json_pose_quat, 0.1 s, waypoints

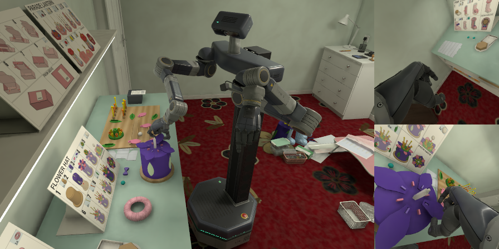R 468 60 986, -11 -12 -99, 78 -62 -1, 27, tips 16 18 107, 17 76 108, 6 44 64, -10 42 58, -22 41 52. L 302 520 1218, 0 0 -100, -64 -77 0, 26, tips 15 -18 125, 15 -75 126, 6 -44 74, -10 -40 66, -22 -39 60. Base. Camera 736 1095 1730, -32 -79 -53, -93 38 0
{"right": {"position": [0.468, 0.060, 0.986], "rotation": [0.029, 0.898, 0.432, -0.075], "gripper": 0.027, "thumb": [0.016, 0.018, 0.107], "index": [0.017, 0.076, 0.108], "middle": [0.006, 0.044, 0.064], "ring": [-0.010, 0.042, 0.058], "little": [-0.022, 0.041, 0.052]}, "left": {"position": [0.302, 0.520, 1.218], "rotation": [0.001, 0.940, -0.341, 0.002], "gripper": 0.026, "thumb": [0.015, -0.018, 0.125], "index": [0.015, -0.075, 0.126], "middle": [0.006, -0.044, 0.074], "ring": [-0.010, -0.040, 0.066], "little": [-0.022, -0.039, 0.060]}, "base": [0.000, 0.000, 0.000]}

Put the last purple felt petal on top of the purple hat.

{"right": {"position": [0.465, 0.057, 0.984], "rotation": [0.029, 0.898, 0.432, -0.076], "gripper": 0.011, "thumb": [0.016, 0.022, 0.105], "index": [0.017, 0.071, 0.107], "ring": [-0.010, 0.041, 0.058], "little": [-0.021, 0.040, 0.053]}, "left": {"rotation": [-0.001, 0.938, -0.345, 0.001], "index": [0.015, -0.075, 0.125]}, "base": [0.001, 0.000, 0.000]}
